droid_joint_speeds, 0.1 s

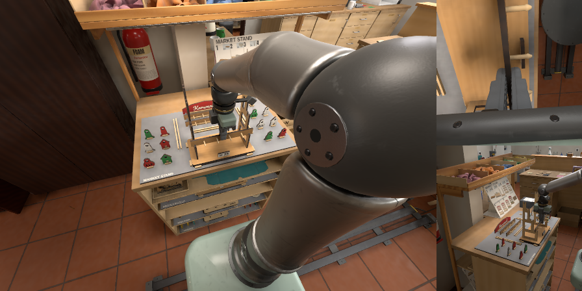R joints 6 -3 5 120 1 63 -91, 397 -1 121, 0 1 -100, -100 0 0, 5. Torso joints 394. Base. Camera 7 129 551, 62 -18 -76, -28 -96 0

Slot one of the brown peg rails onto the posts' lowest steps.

[0.00, 0.01, 0.00, 0.02, 0.00, -0.03, 0.00, 1.00, 0.000, 0.000, 0.000, 0.00]
